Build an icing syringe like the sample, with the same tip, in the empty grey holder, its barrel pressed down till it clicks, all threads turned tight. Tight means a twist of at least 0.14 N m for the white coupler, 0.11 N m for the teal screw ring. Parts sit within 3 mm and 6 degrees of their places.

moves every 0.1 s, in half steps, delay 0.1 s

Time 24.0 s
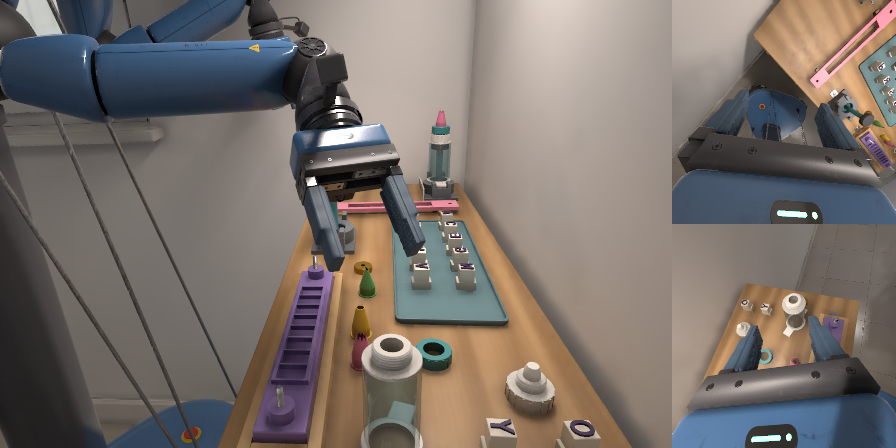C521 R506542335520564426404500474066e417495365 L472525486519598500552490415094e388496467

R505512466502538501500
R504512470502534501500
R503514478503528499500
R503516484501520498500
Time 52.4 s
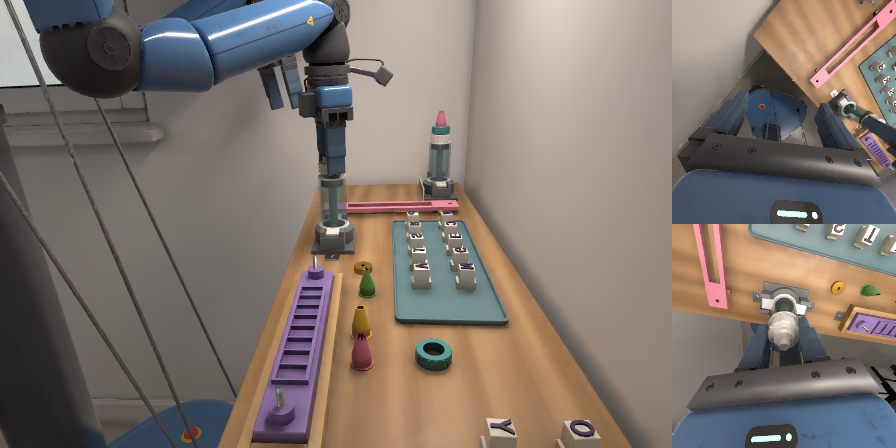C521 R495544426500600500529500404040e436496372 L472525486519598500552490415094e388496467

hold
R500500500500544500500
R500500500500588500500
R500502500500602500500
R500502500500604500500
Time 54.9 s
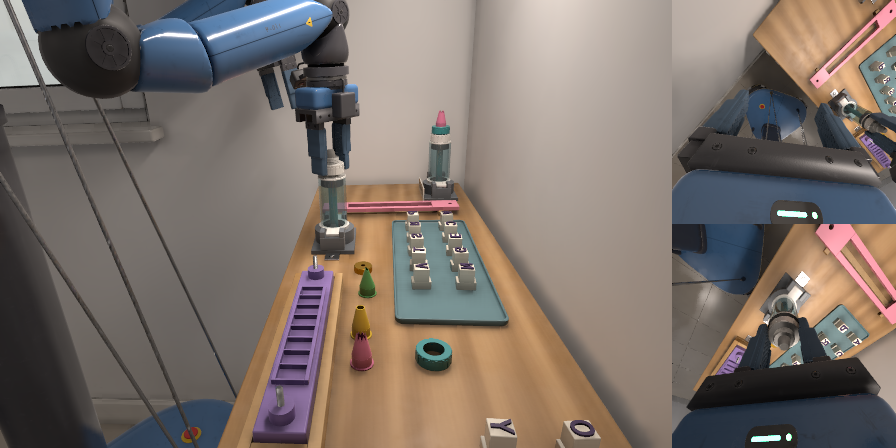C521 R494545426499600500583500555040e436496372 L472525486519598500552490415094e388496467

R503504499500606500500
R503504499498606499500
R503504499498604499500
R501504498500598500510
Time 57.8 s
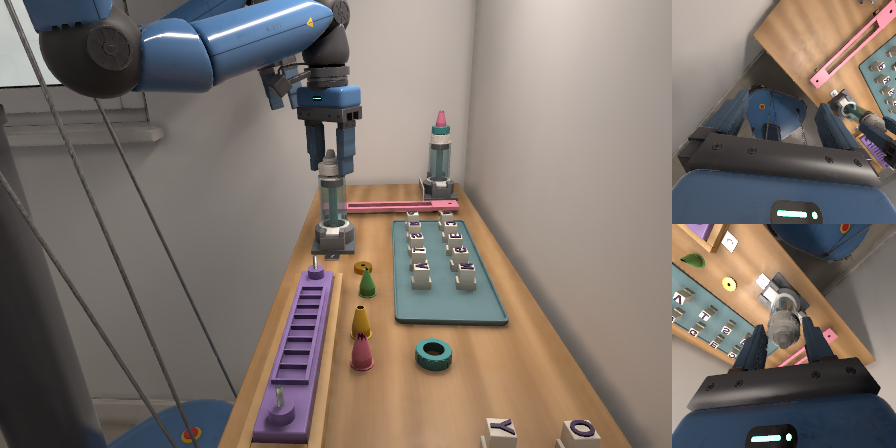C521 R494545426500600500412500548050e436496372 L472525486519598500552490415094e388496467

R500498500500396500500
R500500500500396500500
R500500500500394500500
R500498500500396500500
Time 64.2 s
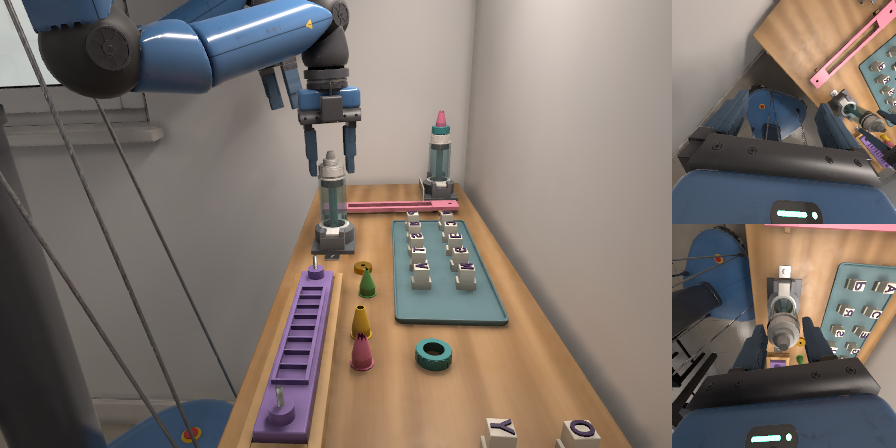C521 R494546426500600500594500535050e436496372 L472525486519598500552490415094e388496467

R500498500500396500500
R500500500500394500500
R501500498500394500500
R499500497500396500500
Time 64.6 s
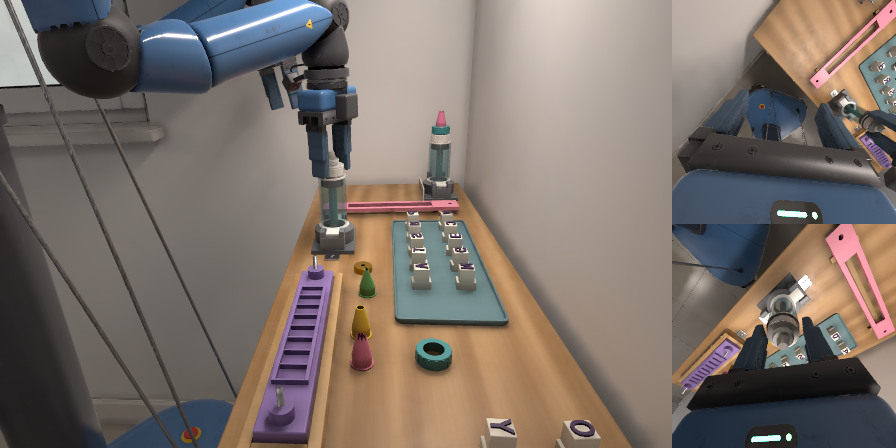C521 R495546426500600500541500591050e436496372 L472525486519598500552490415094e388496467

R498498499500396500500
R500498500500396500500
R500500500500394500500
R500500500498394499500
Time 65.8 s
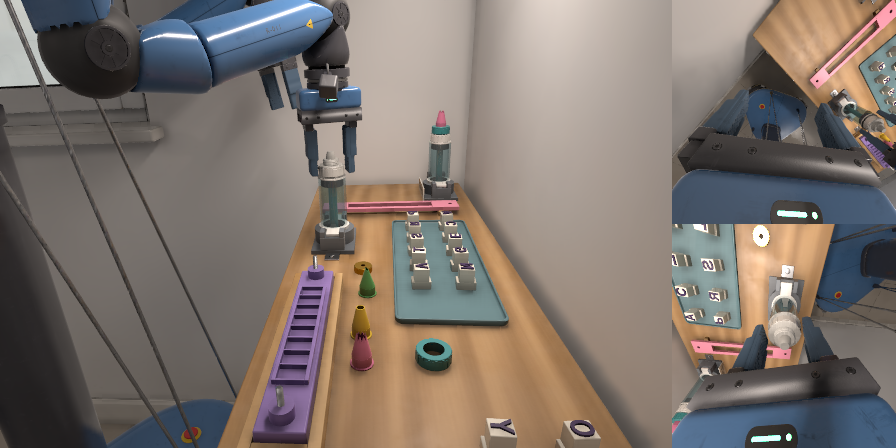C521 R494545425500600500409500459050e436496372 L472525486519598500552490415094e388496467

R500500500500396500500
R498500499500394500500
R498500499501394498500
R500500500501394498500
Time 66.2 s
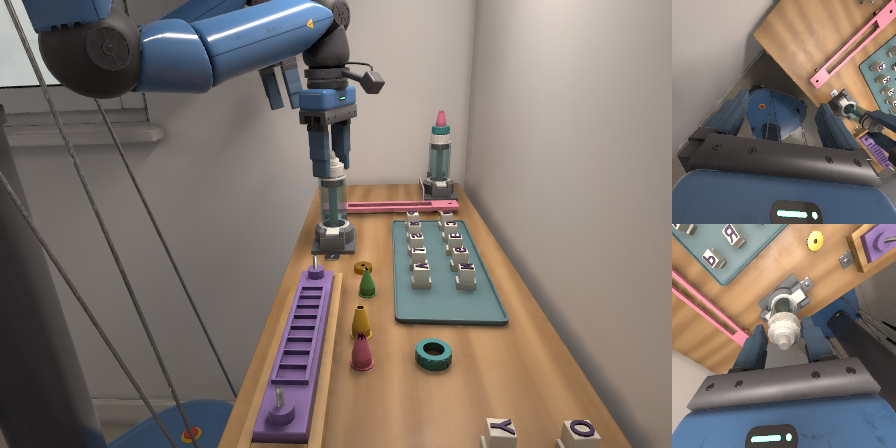C521 R494545425500600500466500406050e436496372 L472526486519598500552490415094e388496467

R500500500500396500500
R500498500500404500485
R500498500500440500500
R500500500500478500500
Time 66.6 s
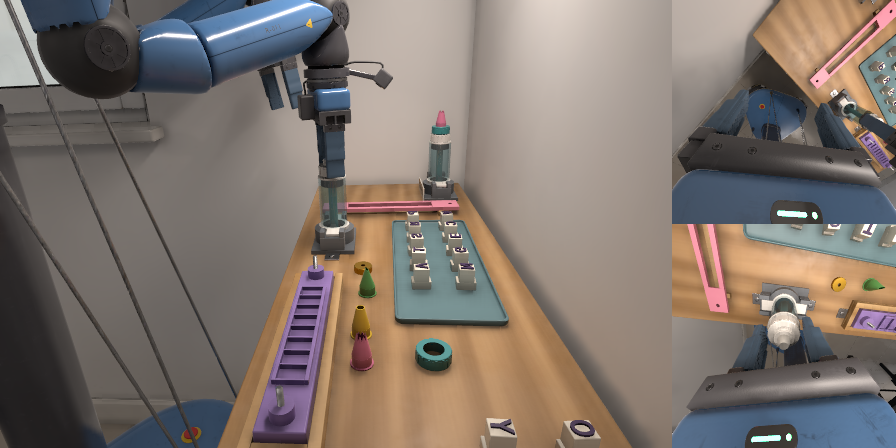C521 R494545425500600500530500405049e436496372 L472525486519598500552490415094e388496467

hold
hold
hold
R500500500500500500495
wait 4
R500502500
hold
hold
R500502500500544500500
R500504500500588500500
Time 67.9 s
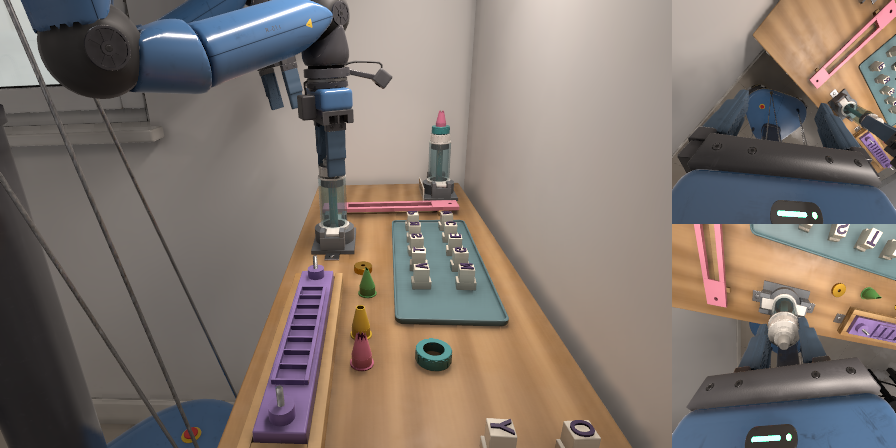C521 R494545425500600500528500404040e436496372 L472525486519598500552490415094e388496467

R500504500500604500500
R500506500500606500500
R500506500500604500500
R500506500500604500500
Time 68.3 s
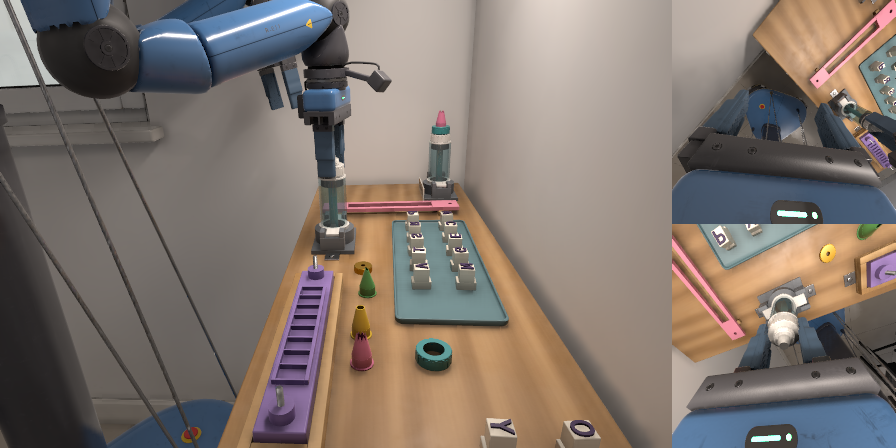C521 R494545425500600500453500412040e436496372 L472525486519598500552490415094e388496467

R500506500500606500500
R500506500500606500500
R500506500500606500500
R500506500500604500500
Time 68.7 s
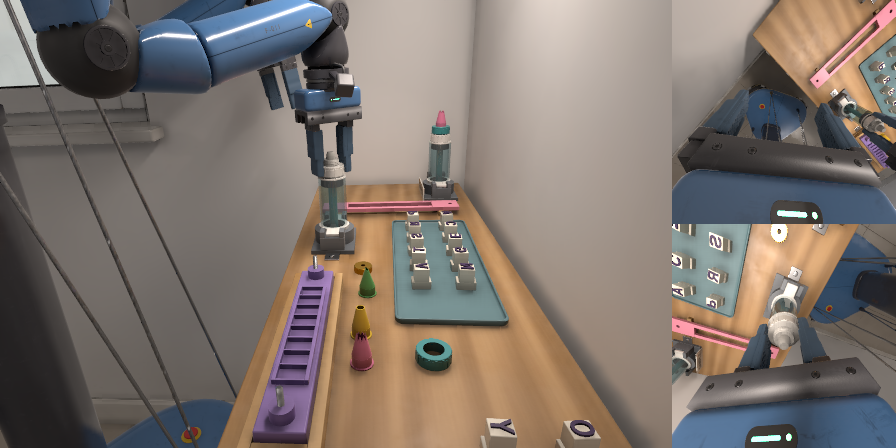C521 R494546425500600500404500472040e436496372 L472525486519598500552490415094e388496467

R500506500500604500500
R500506500500606500500
R500506500500606500500
R502506501500606500500
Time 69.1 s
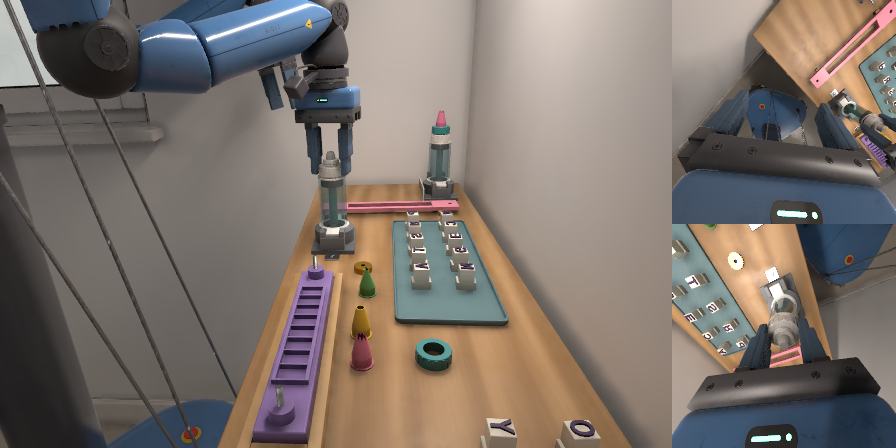C521 R494546425500600500412500548040e436496372 L471525486519598500552490415094e388496467

R502506501500604500500
R502506501500604500500
R502506501500606500500
R502506501500606500500
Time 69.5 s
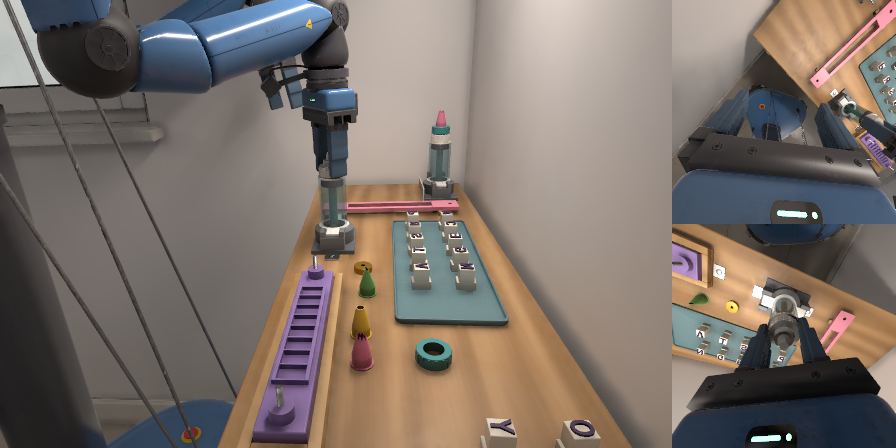C521 R494546425500600500472500596040e436496372 L471525486519598500552490415094e388496467

R502506501500606500500
R502506501500606500500
R502506501500604500500
R500506500500604500500
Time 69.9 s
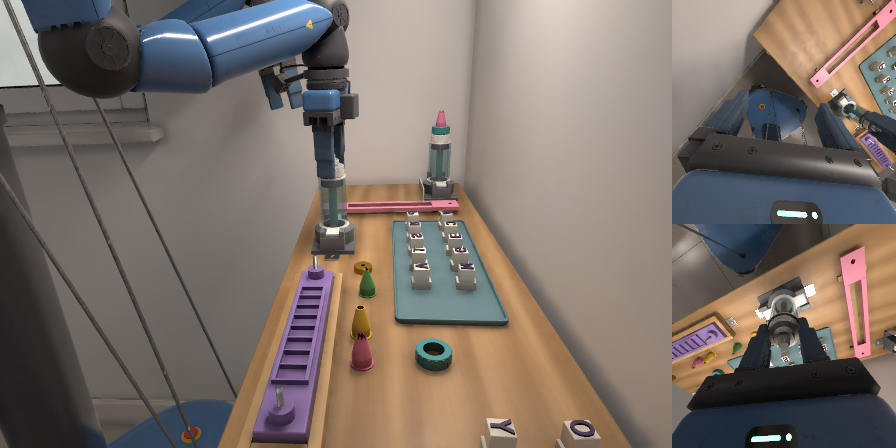C521 R494546425500600500549500587040e436496372 L471525486519598500552490415094e388496467

R500506500501606498500
R500506500500604500500
R501506498500600500500
R501506498500592500500
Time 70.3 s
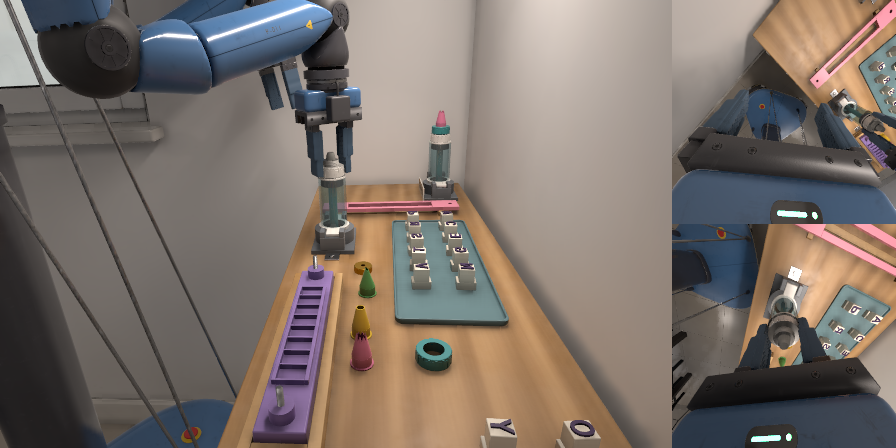C521 R494546426500600500596500527040e436496372 L472525486519598500552490415094e388496467

R500506500500574500500
R500506500500556500500
R501506498500540500500
R501504498500528500500
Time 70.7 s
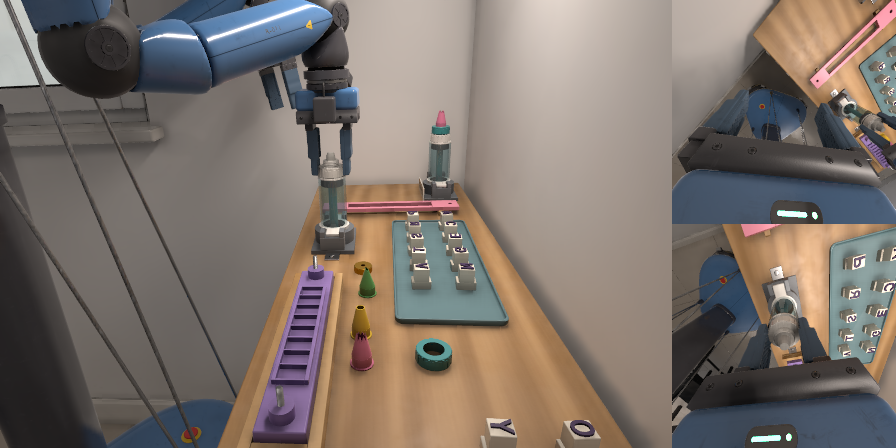C521 R494546426500600500598500480041e436496372 L472525486519598500552490415094e388496467

R501504498500516500500
hold
hold
R500500500500500500500
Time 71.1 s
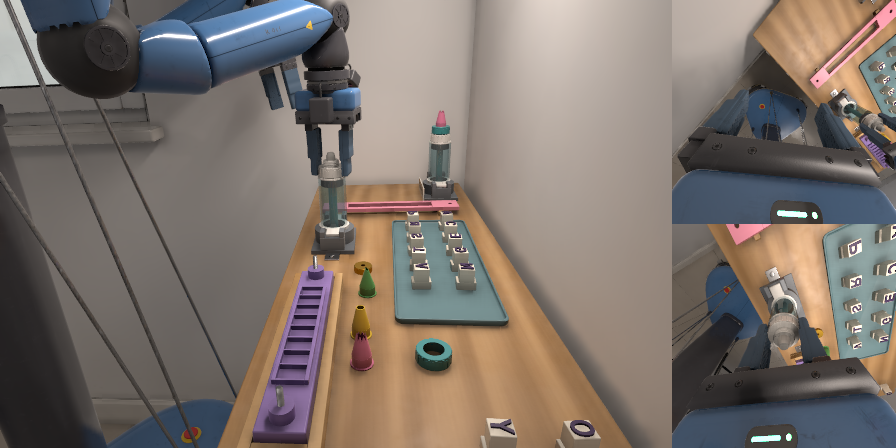C521 R494546426500600500596500472040e436496372 L472525486519598500552490415094e388496467

hold
hold
hold
R500500500500500500521
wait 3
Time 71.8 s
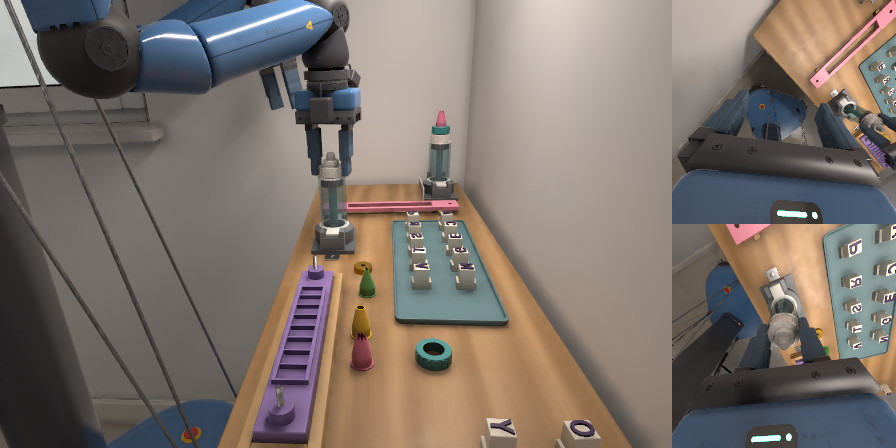C521 R494546426500600500596500472040e436496372 L472525486519598500552490415094e388496467

hold
hold
hold
hold
R502492494503496499500
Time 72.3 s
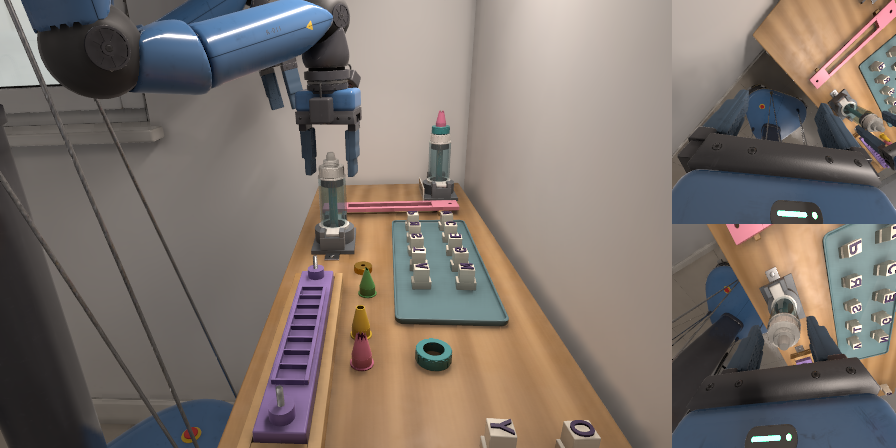C521 R494546426500600500596500472061e436496372 L472525486519598500552490415094e388496467

R504484487505488497500
R507484466511478497500
R512488445515470499500
R513498433518468497500
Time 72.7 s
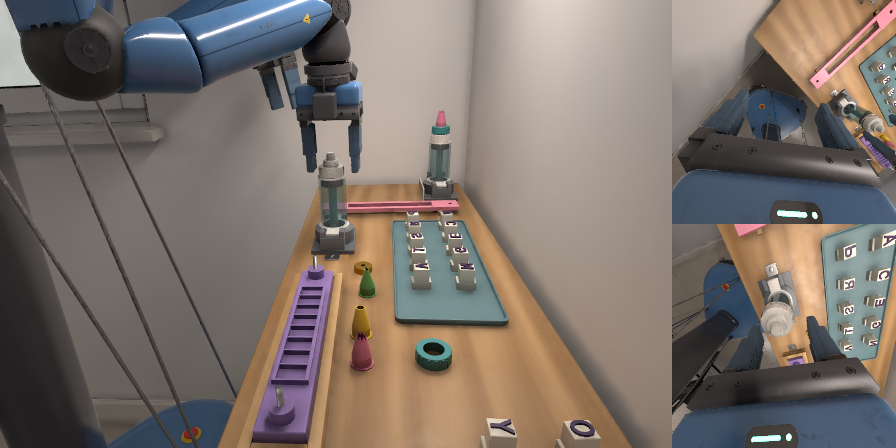C521 R496543419501600508599500487061e431496368 L472526486519598500552490415094e388496467

R515508427520468498492
R514514423519470500500
R514516423519470500486
R516520425520468502500
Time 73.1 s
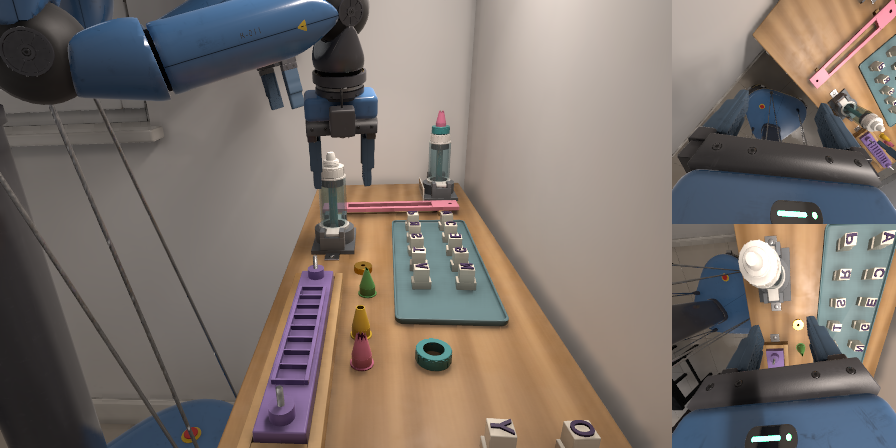C521 R499546402498597524599500511059e425496365 L472525486519598500552490415094e388496467

R516522425518468504484
R512520430514468502500
R509518440506466502500
R507514454492468498500
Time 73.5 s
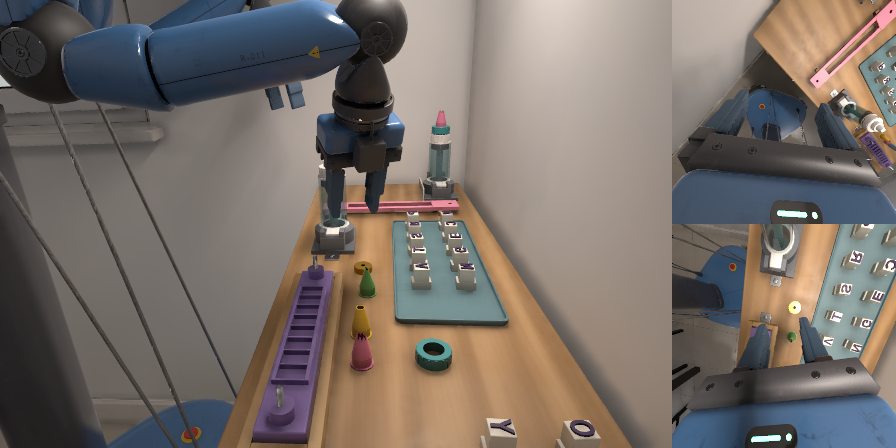C521 R502550387488594532594500535043e429496367 L472525486519598500552490415094e388496467

R505512464483470493500
R506510468478470489500
R508508469478470489500
R506508468481470488500
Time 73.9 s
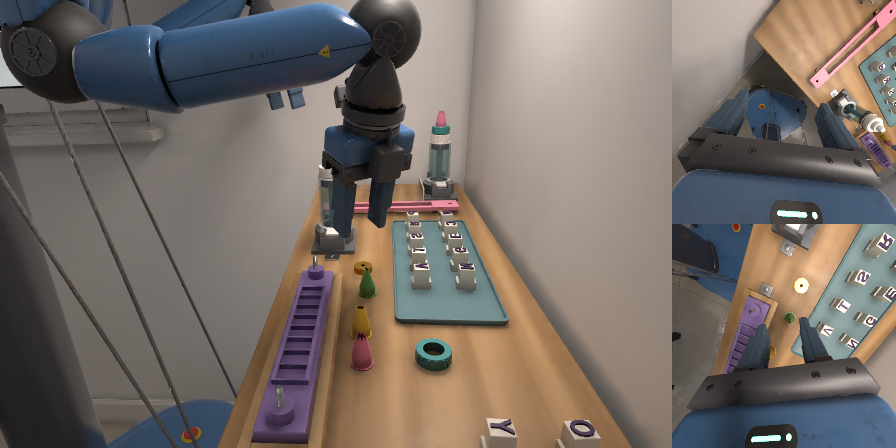C521 R504552379489598516583500555043e430496367 L472525486519598500552490415094e388496467

R509510467482470486500
R509512465482470486500
R510512463484470484500
R511516453491468489500
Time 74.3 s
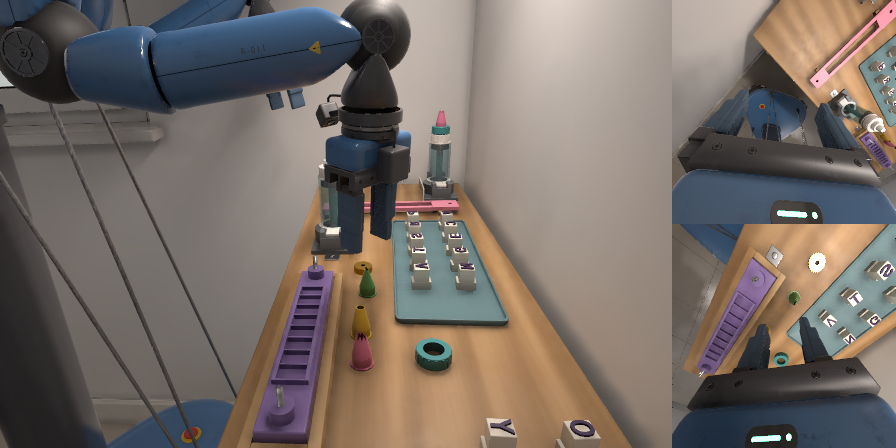C521 R506555371498600502568500573043e427496367 L472525486519598500552490415094e388496467

R512518445497466497500
R509520446504470508500
R507518454511476518500
R503514463515482526500
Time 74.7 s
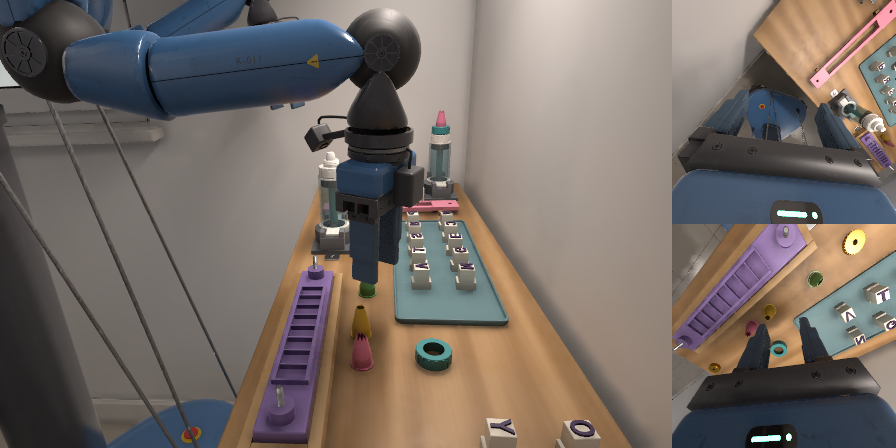C521 R507559360493600504550500587043e432496366 L471525486519598500552490415094e388496467

R500508473515484530500
R497506478515486532500
R496504480513486532500
R496504480513486532500
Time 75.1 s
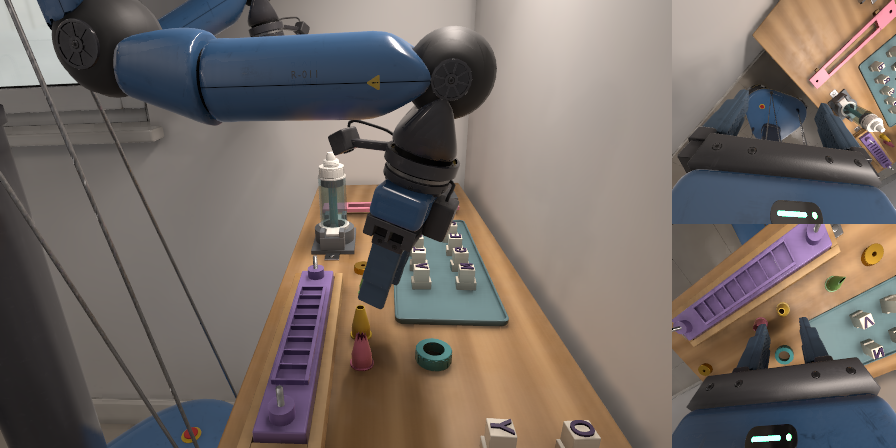C521 R507561354469594513539500592043e448494363 L472525486519598500552490415094e388496467

R496504480511484531500
R497504478509482530500
R497504476509480530500
R500504475506476527500
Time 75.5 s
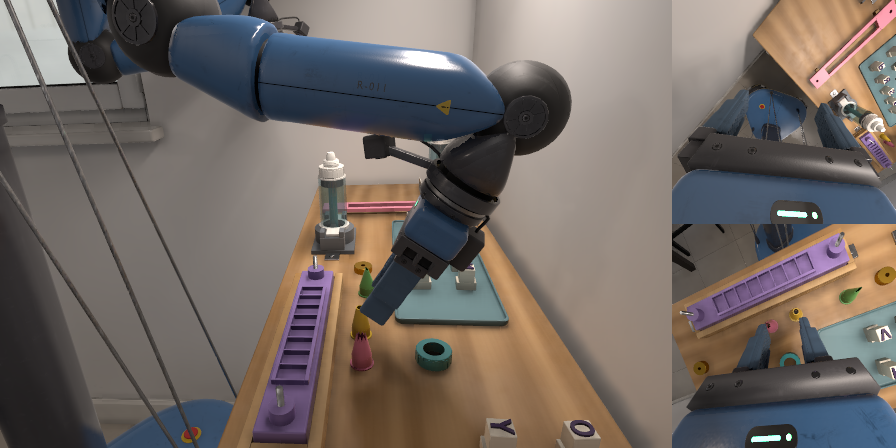C521 R506562349446583515527500596043e465489358 L472525486519598500552490415094e388496467

R500504475505476525500
R499504479503480518500
R499504483501484511500
R499502491501490504500
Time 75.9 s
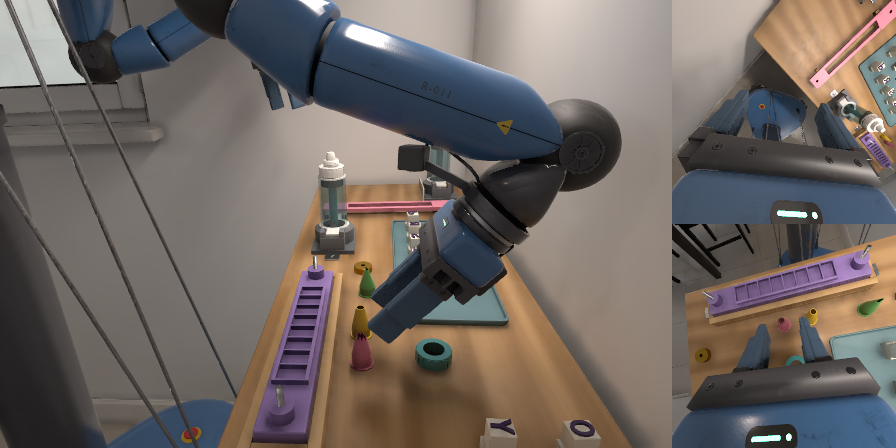C521 R506563345433573507511500599043e477482356 L472526486519598500552490415094e388496467

hold
R498500499
hold
R498502499
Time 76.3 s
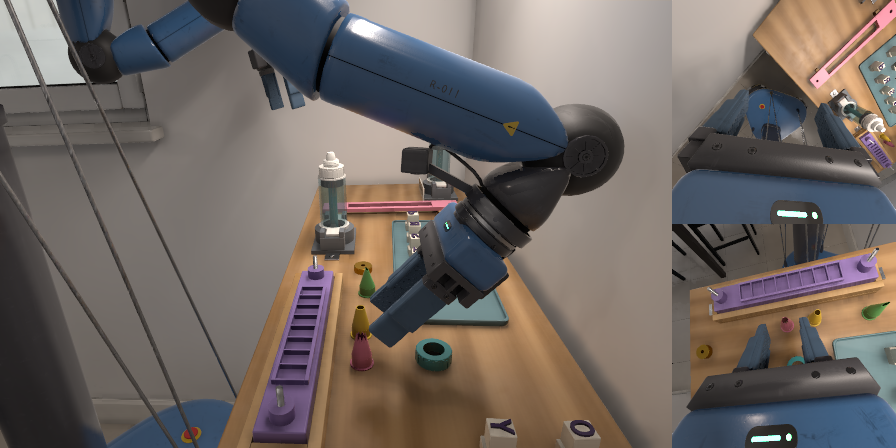C521 R506563344432573506509500600043e478482356 L472525486519598500552490415094e388496467

R489516503
R480530504500498500500
R473536504
R473536504
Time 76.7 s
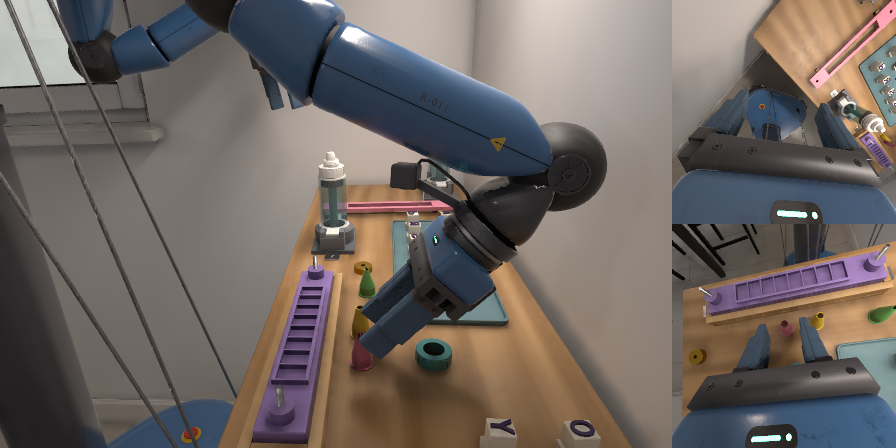C521 R502569345432573506509500600043e477482356 L472526486519598500552490415094e388496467

R479528501
R487518502500498500474
R493510502
R498504499
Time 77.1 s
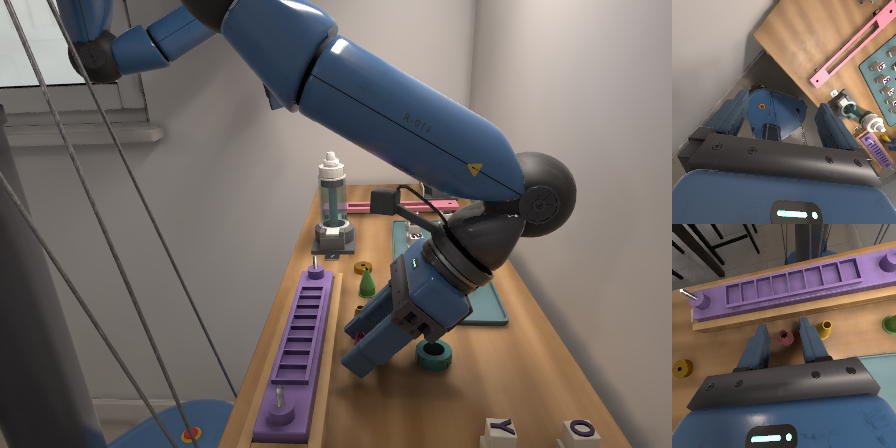C521 R499574345432573505508500600043e477482356 L472525486519598500552490415094e388496467

hold
hold
hold
hold
R500500500500500500495
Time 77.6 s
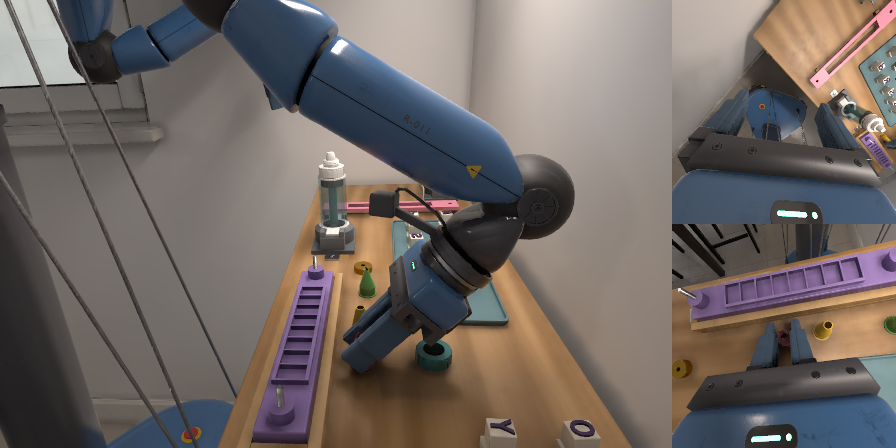C521 R499574345432573505508500600020e477482356 L472525486519598500552490415094e388496467

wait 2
R499490504499508497500
R500482506500518494500
R501478511498524487500
R503476516497524478500
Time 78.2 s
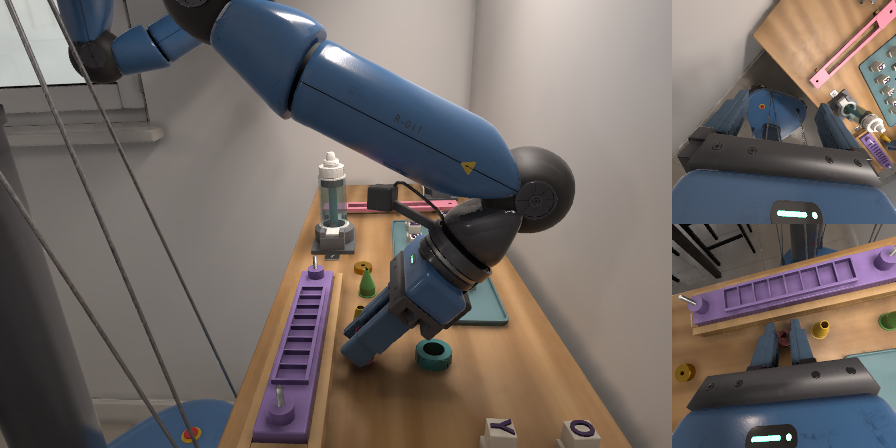C521 R499571346435576511517500599020e468487357 L472526486519598500552490415094e388496467

R503478518494522473500
R503482518491520470500
R503484516490516467500
R505486516490514467500
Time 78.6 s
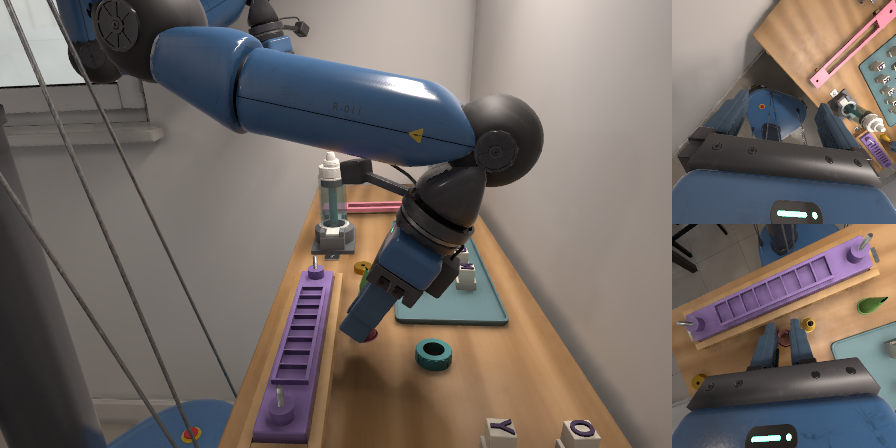C521 R500567350456588515532500595020e450494362 L472525486519598500552490415094e388496467

R507486517488512467500
R505486516485510468500
R505484518485510468500
R505480523486510466500
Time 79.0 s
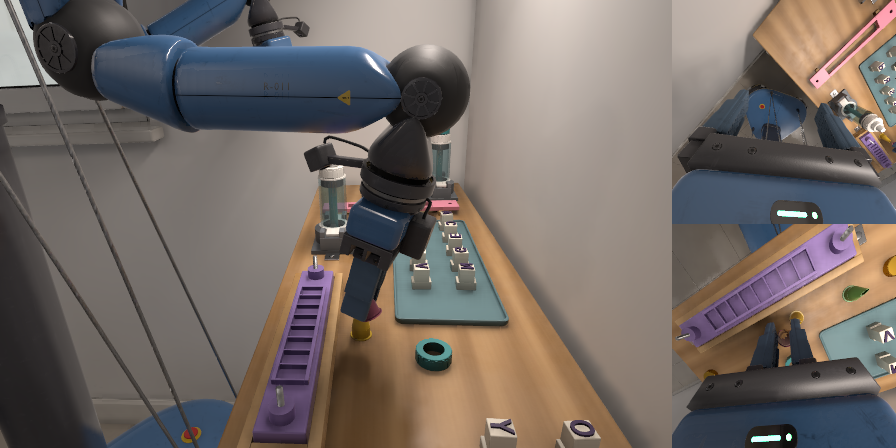C521 R502563353480598508540501591020e434496366 L472525486519598500552490415094e388496467

R502472539488514471500
R497462556490520480500
R492454575493526489500
R491452587501532498500
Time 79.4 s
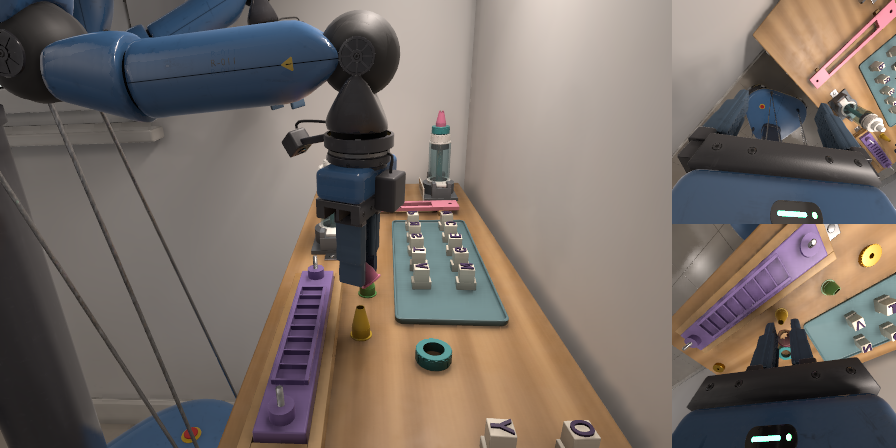C521 R501556363500600500552501585020e421496367 L472525486519598500552490415094e388496467

R490462577508532509500
R490474558514528515500
R491480548517528518500
R492482546519528519500
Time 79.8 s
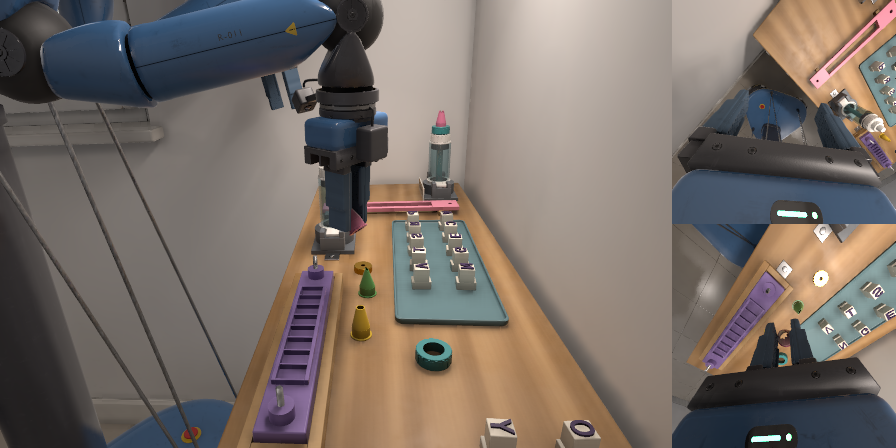C521 R499548379494600506570500571020e424496366 L472526486519598500552490415094e388496467

R494482544520528517500
R492482544520530515500
R492482544521530513500
R494482544522528511500
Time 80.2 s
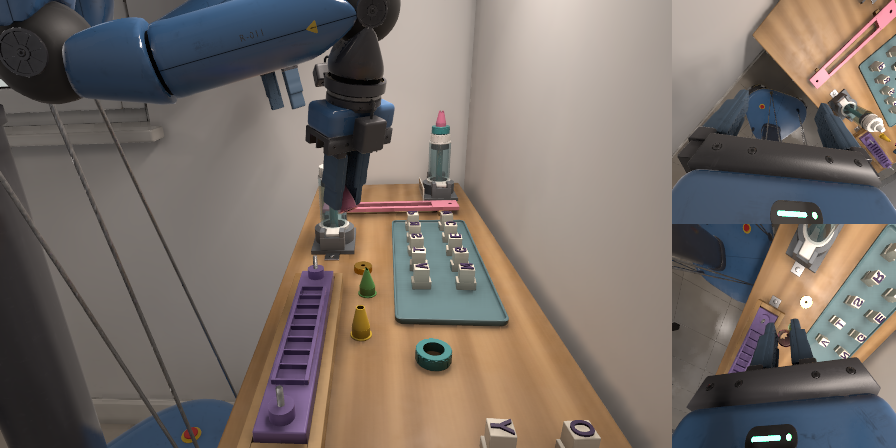C521 R498545389485596523585500553020e427496366 L472525486519598500552490415094e388496467

R496482545524528512500
R497482543524528510500
R497482543523528507500
R496482545523530507500
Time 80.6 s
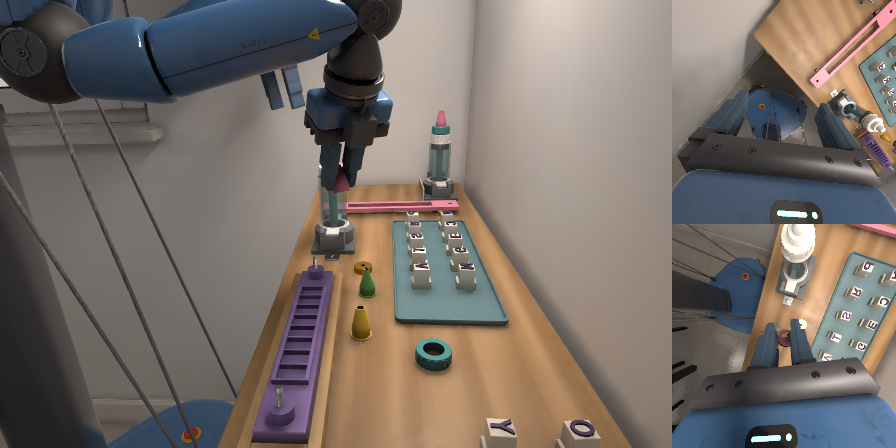C521 R497541399485589543594500534020e426496366 L472526486519598500552490415094e388496467

R496482545525528506500
R495482547526528504500
R499480550526528504500
R499480556524528504500
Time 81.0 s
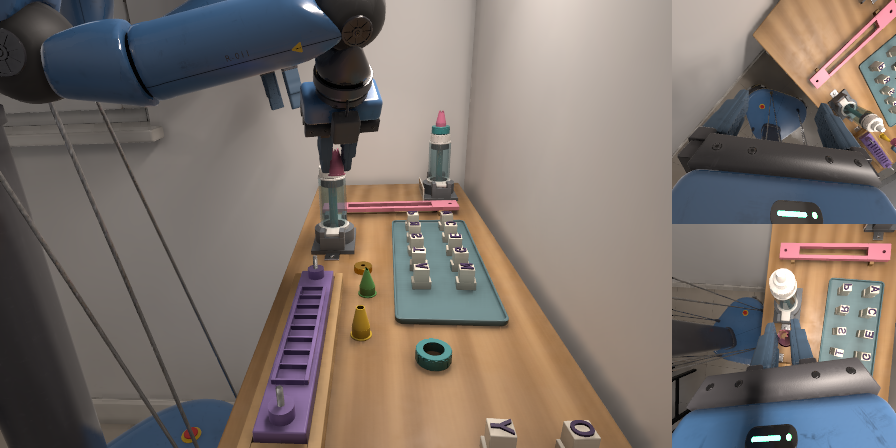C521 R496537409493579561599500512020e420495366 L472525486519598500552490415094e388496467

R497478568515524501500
R492478577504520499500
R494486565501514498500
R495496542501510498500
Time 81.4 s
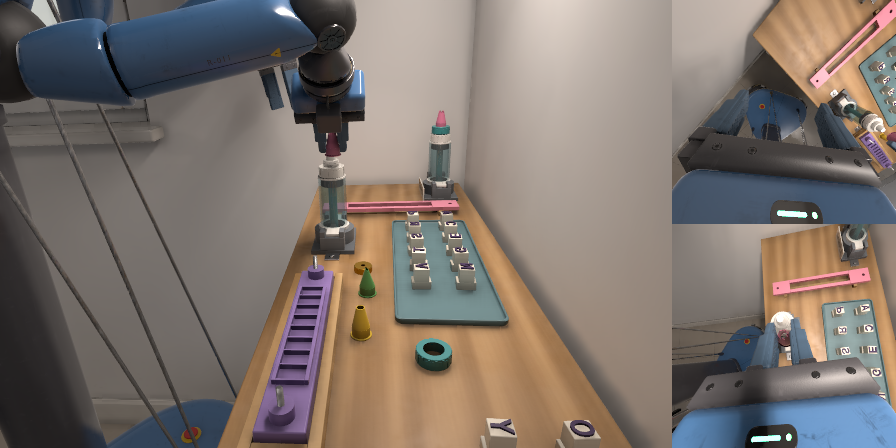C521 R495532424503573568600500495020e416495362 L472525486519598500552490415094e388496467

R498498520
hold
hold
hold
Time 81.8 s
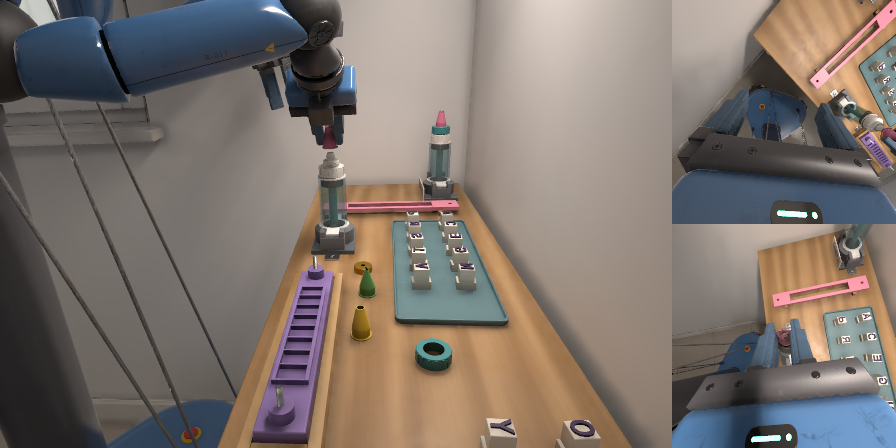C521 R494532428506573568600500492020e416495362 L472525486519598500552490415094e388496467

R500506500
R500512500
R500514500
R501516498
